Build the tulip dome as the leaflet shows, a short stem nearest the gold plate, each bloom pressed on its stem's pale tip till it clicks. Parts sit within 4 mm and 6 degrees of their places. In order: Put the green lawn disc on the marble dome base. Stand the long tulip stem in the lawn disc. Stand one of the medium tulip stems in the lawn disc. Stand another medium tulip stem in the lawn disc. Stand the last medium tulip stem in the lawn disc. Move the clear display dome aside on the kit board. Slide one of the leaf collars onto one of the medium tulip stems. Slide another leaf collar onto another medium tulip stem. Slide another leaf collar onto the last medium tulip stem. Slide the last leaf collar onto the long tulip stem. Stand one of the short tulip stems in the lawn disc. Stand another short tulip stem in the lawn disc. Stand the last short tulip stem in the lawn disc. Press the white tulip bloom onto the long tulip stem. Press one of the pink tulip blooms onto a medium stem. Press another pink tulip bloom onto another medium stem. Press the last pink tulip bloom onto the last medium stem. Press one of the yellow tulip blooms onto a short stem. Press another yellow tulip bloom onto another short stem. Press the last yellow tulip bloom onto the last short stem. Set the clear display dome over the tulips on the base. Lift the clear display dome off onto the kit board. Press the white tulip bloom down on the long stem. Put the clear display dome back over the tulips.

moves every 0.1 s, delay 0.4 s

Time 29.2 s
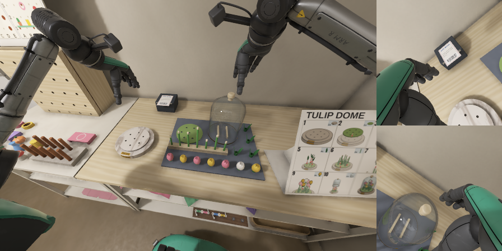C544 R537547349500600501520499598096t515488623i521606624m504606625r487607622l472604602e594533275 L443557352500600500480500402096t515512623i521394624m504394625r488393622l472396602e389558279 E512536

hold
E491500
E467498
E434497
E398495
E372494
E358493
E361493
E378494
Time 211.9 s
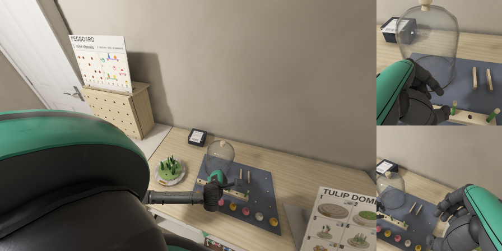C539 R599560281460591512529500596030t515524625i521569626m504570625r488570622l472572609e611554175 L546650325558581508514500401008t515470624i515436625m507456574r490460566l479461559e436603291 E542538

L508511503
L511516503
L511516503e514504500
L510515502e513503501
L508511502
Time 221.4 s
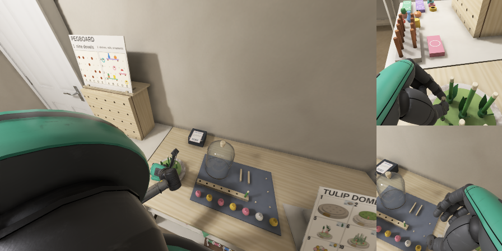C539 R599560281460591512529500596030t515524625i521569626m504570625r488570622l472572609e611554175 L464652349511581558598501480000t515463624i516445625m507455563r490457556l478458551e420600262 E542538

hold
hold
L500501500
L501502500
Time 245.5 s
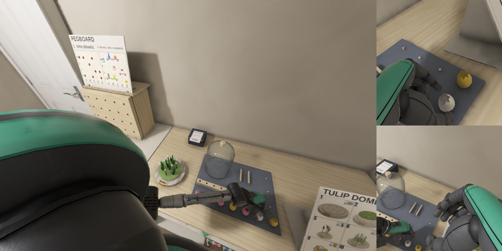C539 R599560281460591512529500596030t515524625i521569626m504570625r488570622l472572609e611554175 L579668299527590466422500438023t515480625i515427626m507457574r490460566l479461560e464608288 E542538

Lt500494500i500506500
Lt500494500
Lt500494500i500506500
Lt500495500i500506500
Lt500495500i500506500
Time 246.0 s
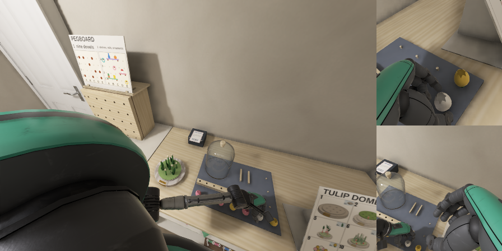C539 R599560281460591512529500596030t515524625i521569626m504570625r488570622l472572609e611554175 L580669299527590466422500438021t515478625i515428626m507457574r490460566l479461560e465608288 E542538

Lt500498499i500503499
Lt500493498i501507498m499500499r500500499l500500499
Lt501489496i502511496m500500497r500500497l501500497
Lt501488497i502511497
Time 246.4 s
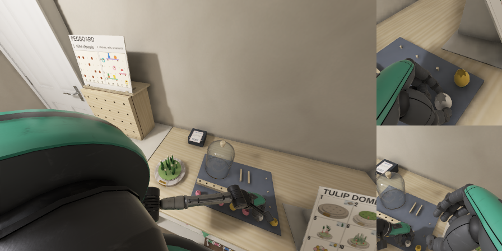C539 R599560281460591512529500596030t515524625i521569626m504570625r488570622l472572609e611554175 L580669299527590466422500438012t515472625i515434626m507457574r490460566l479461560e465608288 E542538

Lt501487497i502512497m500500497r500500497
Lm500500497r500500497l501500497
Lt501488497m500500497
Lm500500497r500500497
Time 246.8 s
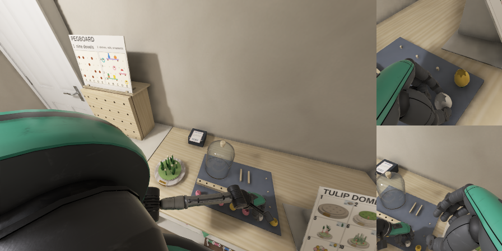C539 R599560281460591512529500596030t515524625i521569626m504570625r488570622l472572609e611554175 L579669299527590466422500438010t515472624i515436625m506456572r490460564l479461558e465608287 E542538

Lm500500497r499500497l500500498
hold
L500495500m500500497r500499498l500500498
L500486500
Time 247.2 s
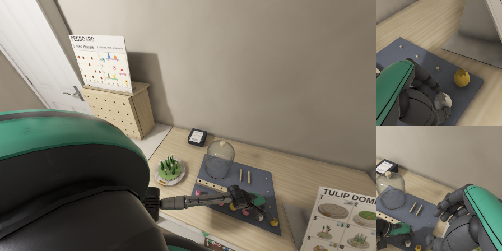C539 R599560281460591512529500596030t515524625i521569626m504570625r488570622l472572609e611554175 L580669299527590466422500438010t515471624i515435626m507456568r491460560l480461555e465608288 E542538

L495477503500501500500
L485470510500503500500m500499498r499499499l500499499
L475466516500505500500
L467462521500506500500
L462460523500507500500r500499499l500499499
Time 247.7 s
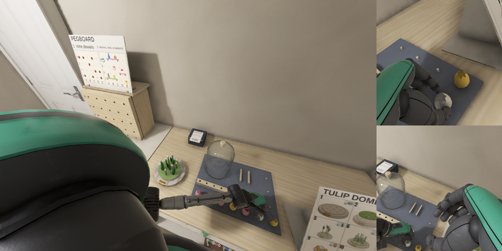C539 R599560281460591512529500596030t515524625i521569626m504570625r488570622l472572609e611554175 L579665299527590466422500438010t515471624i515435626m507456565r491460558l479461552e463608288 E542538

L461459525499507500500
L460461525499507501500
L459463526499507501500r500498499l500499500
L456468527500507500500
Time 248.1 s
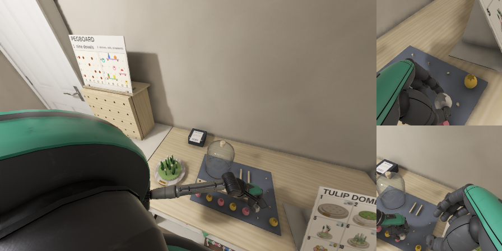C539 R599560281460591512529500596030t515524625i521569626m504570625r488570622l472572609e611554175 L569651305525591465418501443011t515471624i515435626m507455563r490459557l479460552e450604297 E542538

L454475529499508500500
L451483531499508500500
L449490533499507500500
L448494533500507500500
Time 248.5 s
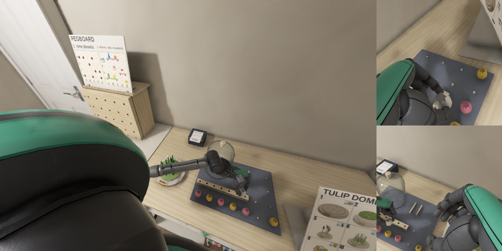C539 R599560281460591512529500596030t515524625i521569626m504570625r488570622l472572609e611554175 L552637315521591463413500451011t515471624i515435626m507455563r490457556l478458551e435594308 E542538

L448497533500507500500
L448499532500507500500
L448499532499507500500
L449499532499507501500
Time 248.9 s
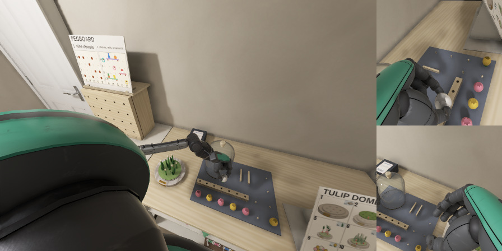C539 R599560281460591512529500596030t515524625i521569626m504570625r488570622l472572609e612554175 L533631327517590461408500460011t515471624i515435626m507455563r490457556l478458551e419578313 E542538

L449499532500507501500e487485495
L448500531500507500500e490491494
L448500530500507500500
L448500530499507501500
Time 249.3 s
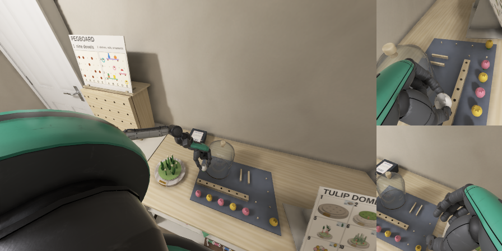C539 R599560281460591512529500596030t515524625i521569626m504570625r488570622l472572609e612554175 L512630339514590460405500469011t515471624i515435626m507455563r490457556l478458551e410565314 E542538

L449500531499507501500
L454501528500506501500
L464501521500505500500
L477500513
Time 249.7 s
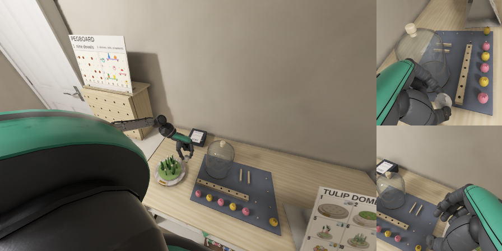C539 R599560281460591512529500596030t515524625i521569626m504570625r488570622l472572609e612554175 L491630352510591459403501478011t515471624i515435626m507455563r490457556l478458551e407563312 E542538

L489500505499502501500
L497500501500501501500
hold
hold
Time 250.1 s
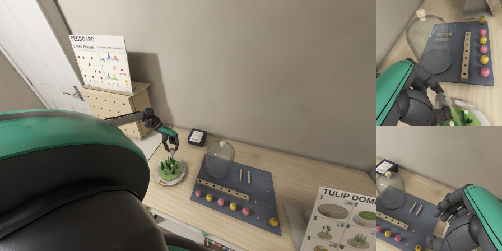C539 R599560281460591512529500596030t515524625i521569626m504570625r488570622l472572609e612554175 L474630362507591458401501485011t515471624i515435626m507455563r490457556l478458551e408564312 E542538

hold
hold
L500500499
L499501497
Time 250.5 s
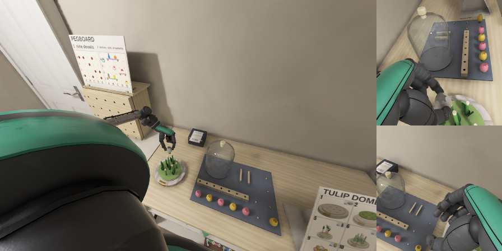C539 R599560281460591512529500596030t515524625i521569626m504570625r488570622l472572609e611554175 L472630363506590458401500486011t515471624i515435626m507455563r490457556l478458551e408564312 E542538

L497501496e497495500
L496501495e496495498
L496501495
L497502495
L498502496
L498503496
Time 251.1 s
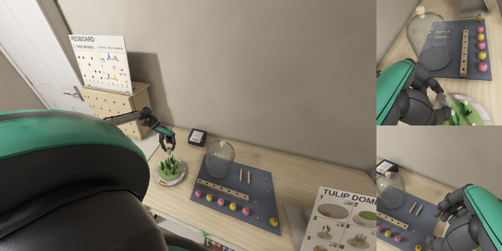C539 R599560281460591512529500596030t515524625i521569626m504570625r488570622l472572609e611554175 L472631362506591458401500486011t515471624i515435626m507455563r490457556l478458551e407562312 E542538

L498503497
L499505498
L500505499
L500505500
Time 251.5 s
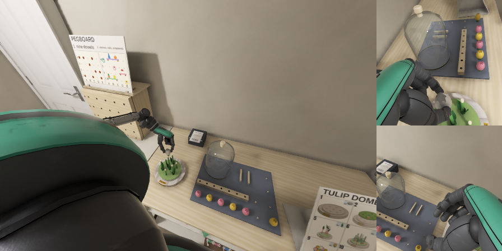C539 R599560281460591512529500596030t515524625i521569626m504570625r488570622l472572609e612554175 L471632360506590458401500486011t515471624i515435626m507455563r490457556l478458551e406563311 E542538

L500504500t502488497
hold
hold
hold
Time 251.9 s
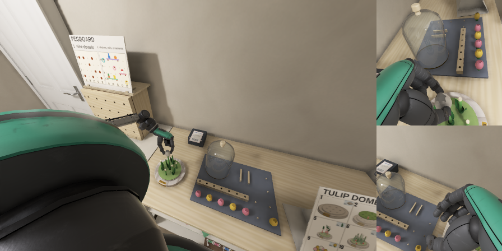C539 R599560281460591512529500596030t515524625i521569626m504570625r488570622l472572609e612554175 L470633359506590458401500486011t515471624i515435626m507455563r490457556l478458551e406564310 E542538

L499504500t502485496i502515495
L498508500t503475491i504524490m500500501r500501501
L497512499t503469487i505531486
L496514499t502468487
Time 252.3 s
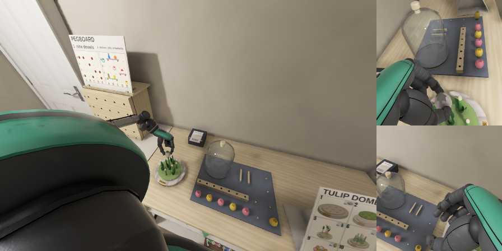C539 R599560281460591512529500596030t515524625i521569626m504570625r488570622l472572609e611554175 L470634359506590458401500486011t516471624i515435626m507455563r490457556l478458551e406564310 E542538

L496514499m500500499r499500500
hold
Lr500499499
hold
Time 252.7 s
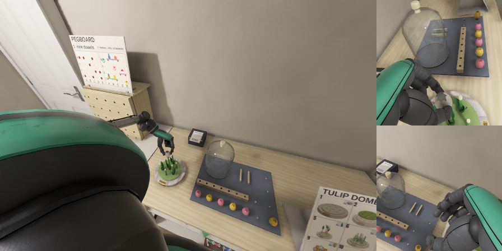C539 R599560281460591512529500596030t515524625i521569626m504570625r488570622l472572609e611554176 L470635360507591458401501486010t519470624i517436625m507455564r490457556l478458551e407565311 E542538

hold
L496515499
L496516499
L496516499
hold
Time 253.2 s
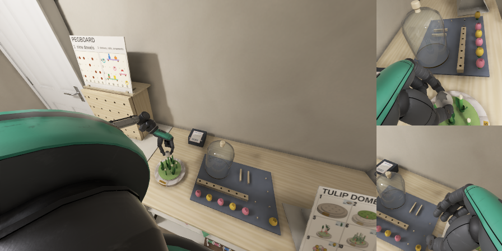C539 R599560281460591512529500596030t515524625i521569626m504570625r488570622l472572609e611554176 L470636360507591458401501486009t520470624i518436625m507455563r490457556l478458551e407566311 E542538

hold
hold
hold
L498508497t497475491i502525490
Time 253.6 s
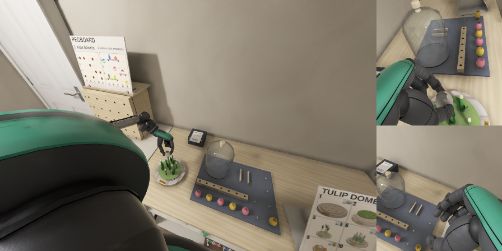C538 R599560281460591512529500596030t515524625i521569626m504570625r488570622l472572609e611554176 L470636361507591458401501486009t521470624i518436625m507455563r490457556l478458551e407566312 E542538

L500502497t497479493i501521493
L500502498t497482494i500518494
L500502499t497484495i499516495
Lt499486496i501515495
Lt499487497i501514496
Li501513496
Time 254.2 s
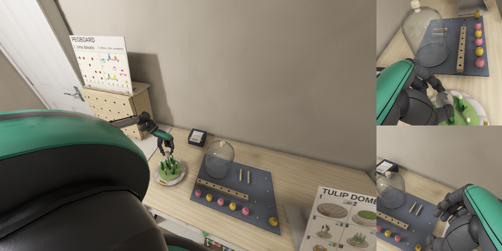C539 R599560281460591512529500596030t515524625i521569626m504570625r488570622l472572609e611554175 L470635360507591458401501486010t519470624i518436626m507455563r490457556l478458551e407565311 E542538

Lt500488497i501511497
L499503499
hold
Lt499489497
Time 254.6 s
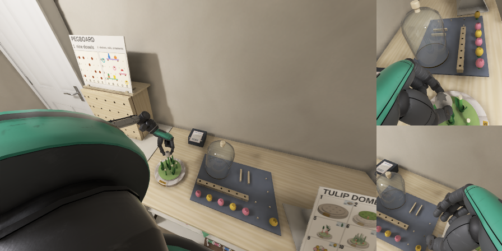C539 R599560281460591512529500596030t515524625i521569626m504570625r488570622l472572609e611554175 L470635360506591458401500486011t518471625i516436625m507455563r490457556l478458551e406565310 E542538

L499503499
Li501510497
hold
Lt499491498i501508498
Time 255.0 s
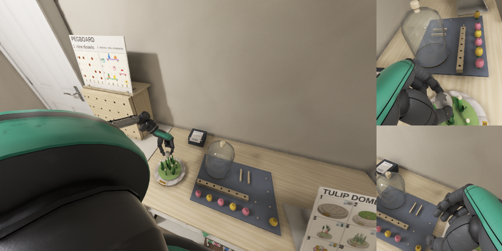C539 R599560281460591512529500596030t515524625i521569626m504570625r488570622l472572609e611554175 L470635359506591458401500486011t518472625i516436625m507455563r490457556l478458551e406565310 E542538

Lt500497500i501503500
L499502500t500501500i500499500
Lt500501500i500499500
Lt500502500i500498500
Lt500502500i500498500
Lt499505500i500495500m500500502r500501501l500501501
Lt498504500m500501506r500500503l500500503
Lt498503500r500501505l500501504
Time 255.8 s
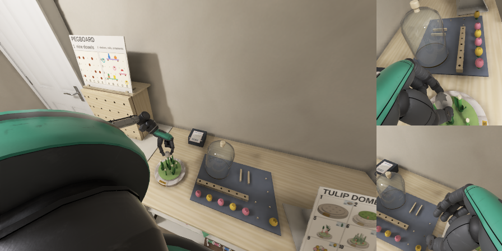C539 R599560281460591512529500596030t515524625i521569626m504570625r488570622l472572609e611554175 L470636359506591458401500486014t518473625i516434625m507455563r490457556l478458551e406565310 E542538

Lt498501500m500500506r500503505l501503504
Lm500500506r500502506l501502505
Lr500500503
Lm499500504r500499503
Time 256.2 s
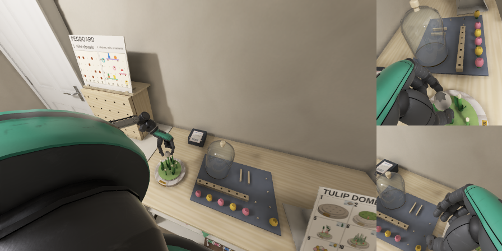C539 R599560281460591512529500596030t515524625i521569626m504570625r488570622l472572609e612554175 L470636359506590458401500486020t517478625i516429625m507456566r490457558l478459553e406565310 E542538

Lr500500502l500500502
L498495502i499500500
L495488506e498491503
L493483508t499501500i499499500
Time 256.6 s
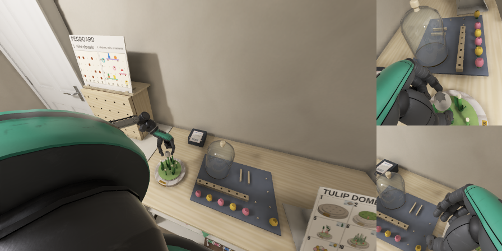C539 R599560281460591512529500596030t515524625i521569626m504570625r488570622l472572609e612554175 L470636359506590458401500486021t516478625i516429625m507456573r490459564l479461558e406565310 E542538

L495484506i500499500
L501488494501500500500
L509495477
L515499460502501501500
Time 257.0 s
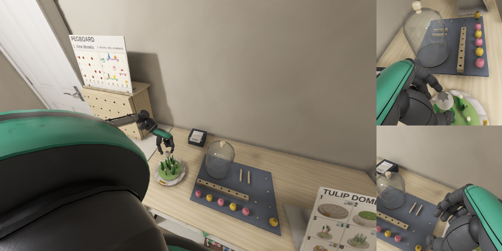C539 R599560281460591512529500596030t515524625i521569626m504570625r488570622l472572609e611554175 L468632361506591458401500486021t516478625i515428626m506456574r490459566l478461560e406562311 E542538

L519500451503500501500
L524503450504500501500e485505471
L530511454504500500500e491502482
L535520462504500500500
